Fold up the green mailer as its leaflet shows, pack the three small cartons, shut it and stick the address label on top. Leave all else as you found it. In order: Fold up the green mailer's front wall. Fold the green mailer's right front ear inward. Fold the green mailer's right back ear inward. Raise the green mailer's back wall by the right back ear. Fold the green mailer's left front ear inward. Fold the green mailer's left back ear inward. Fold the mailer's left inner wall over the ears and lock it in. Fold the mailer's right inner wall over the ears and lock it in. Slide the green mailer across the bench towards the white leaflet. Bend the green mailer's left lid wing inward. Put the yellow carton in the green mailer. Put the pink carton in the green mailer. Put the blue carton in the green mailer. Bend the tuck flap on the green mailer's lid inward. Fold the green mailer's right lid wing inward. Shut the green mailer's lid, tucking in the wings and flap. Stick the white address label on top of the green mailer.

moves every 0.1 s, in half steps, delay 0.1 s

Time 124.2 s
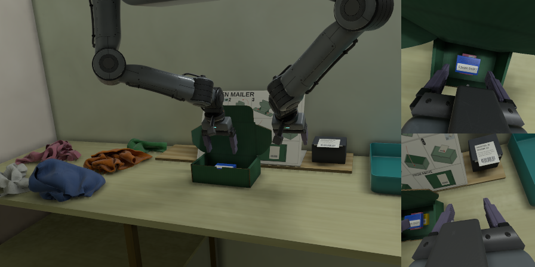C515 R570593548527575561592500460071e588494460 L512604569512595529592500460087e430520533

hold
hold
B499500500
B492499501
B479497501
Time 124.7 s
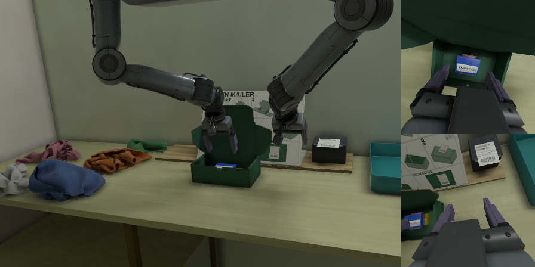C515 R570593548527575561592500460071e588494460 L512604570512595529592500460087e430520533

R498500495500500500500 B465495502
B453494503
B446493504
B443492504
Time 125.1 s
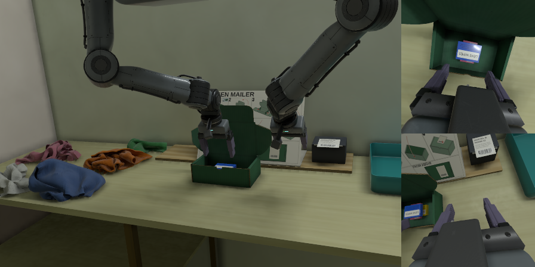C515 R566593536526574561592500461071e584494447 L508604557512595529592500461087e426520519

R501500498 B444492504
B449493503
B458495503
B471496502
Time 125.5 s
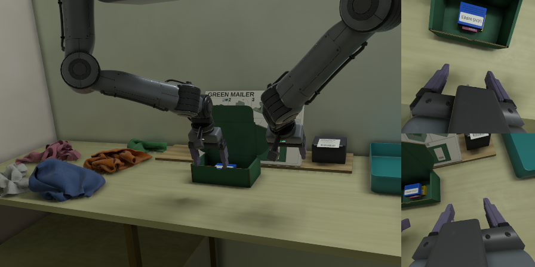C515 R560593515526575561592500462071e578494424 L501604535512595529592500462087e419520495

B486498501
hold
L501500507
hold
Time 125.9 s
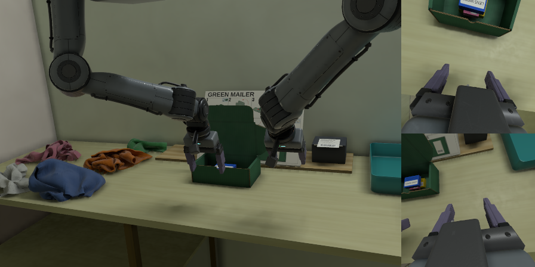C515 R557593504526574562593500462071e576494417 L498604525512595529593500462087e417520486

hold
hold
hold
R491490522508500497500 L495502526505500498460
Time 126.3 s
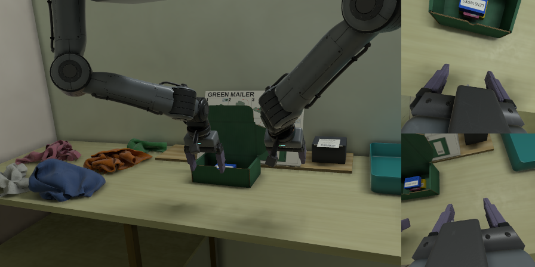C515 R557593505526574562593500462071e576494417 L498604525512595529593500462087e417520487

R480480548518500493500 L490504554510500496460
R468472571526502489500 L482504579516502494460
R463466582531502487500 L481504592518502493500
R461462588532500485500 L480506598519502491500
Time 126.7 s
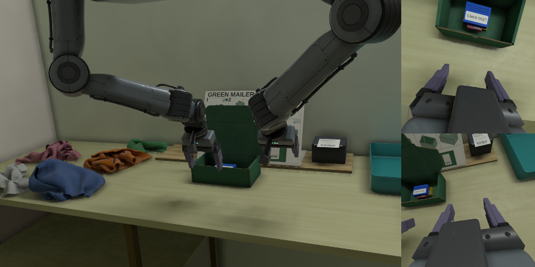C515 R553589514529565570592500462071e570499418 L496605536515592536592500462087e414521490

R461462588532500485500 L481504601519502491468
R462462586534502486500 L480504598521500491500
R462460586534502486500 L481506596521500491500
R460460585532500485500 L483508593518502493500e483504545
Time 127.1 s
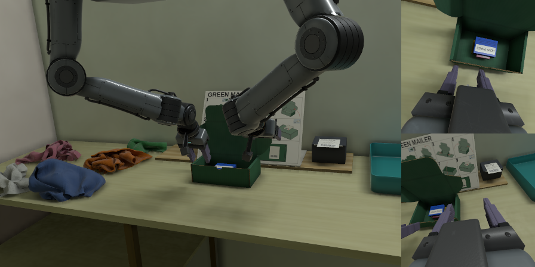C515 R545581534536542583592500461071e556511426 L492606558521585549592500461047e409522498

R460460585534500486500 L485512587516502492500
R461460583533500488500e449536570 L493522569511502494500
R463462582531500489500 L502532542505500498500
R474458587526500489500 L510538528
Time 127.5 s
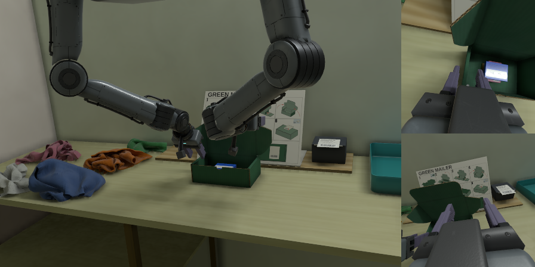C515 R536572553539516591592500460071e544519439 L489610576526577558592500460041e408523507

R484456589521500491500 L510538522
R490456591516500492500 L509538521
R493458588514500493500 L509538519
R495464574510500496500 L507532518
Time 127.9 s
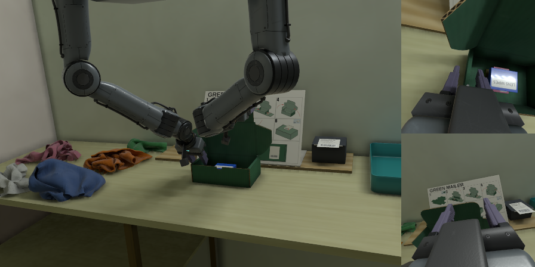C515 R531562573540497592592500460071e536524455 L491618582526577559592500460041e415524512

R496472555508500497500 L507524514
R498486530 L502514505
L502504501
R501500498500500500500
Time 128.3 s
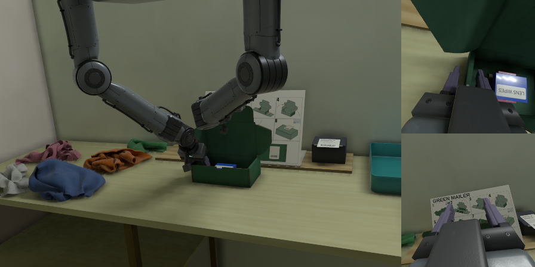C515 R530556585540490591592500460071e533524465 L492623585526577559592500460041e421524515

hold
R500502500 L500500500500500500460
R502510501
R502520501
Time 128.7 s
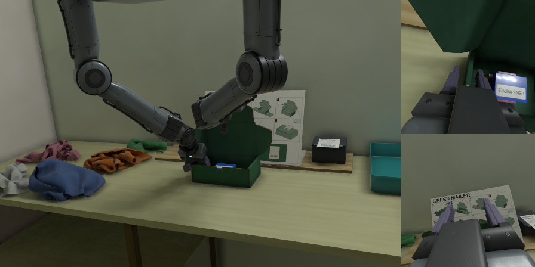C515 R531556585540490591592500460071e533524465 L492624585526577559592500460041e421524515

R502522501
R500518500
R500514500
R499512497
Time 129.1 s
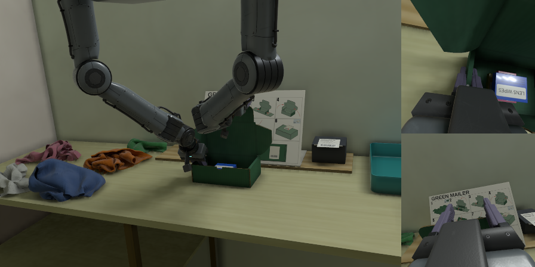C515 R531560585540490591592500460071e531524467 L492624585526577559592500460013e421524515

R496508490
R491508479
R488510471e503500484 L500502500
R486512466 L500506500
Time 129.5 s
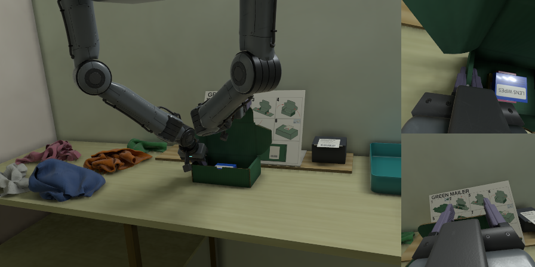C515 R530562583540489591592500460071e530524466 L492624585526577559592500460013e421524515

R485514468 L502508501
R488518471 L500512500
R490520476
R493524482
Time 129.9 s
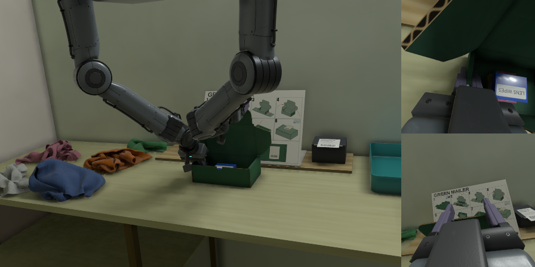C515 R527563577540489591592500460071e529524463 L492624585526577559592500460013e421524515

R493532482 L500512500
R493538482
R494540484
R494540484
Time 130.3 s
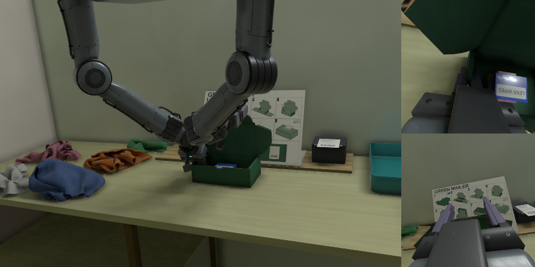C515 R525567573540489591592500460071e526524462 L492624585526577559592500460013e421525515

R495542487
R497542492
R501538498492500503500
R503534503484500506500
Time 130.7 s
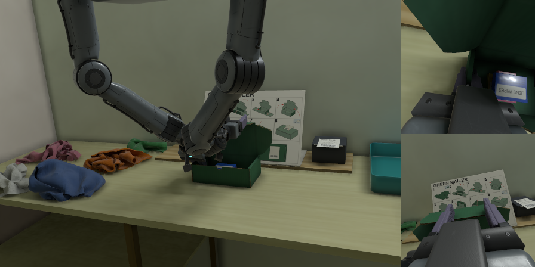C515 R524576570540489591592500460071e520523466 L492624585526577559592500460013e421525515

R507530509476500510500
R509530515471500512500
R510526517470500514500
R509522519470500514500
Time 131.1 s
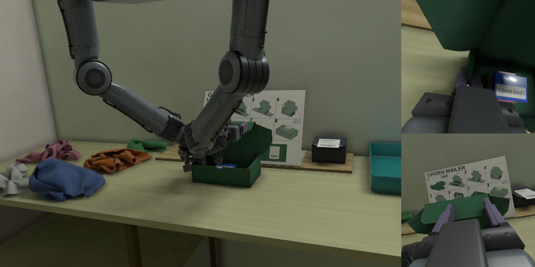C515 R525582572540506591592500460071e524524463 L492624585526577559592500460013e421525515

R509518521469500513500e537502494
R509514519471500512500
R505508513484498508500
hold
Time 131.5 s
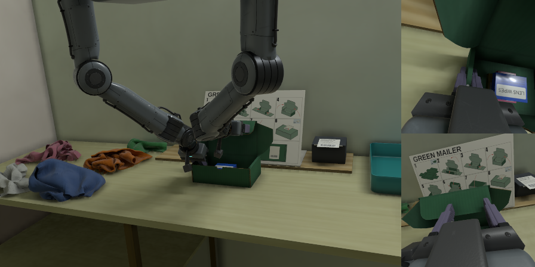C515 R527586577538530587592500460071e531524462 L492624585526576559592500460013e421525515

hold
R496492490500500500524
R494484474497500501500
R506482455492500503500
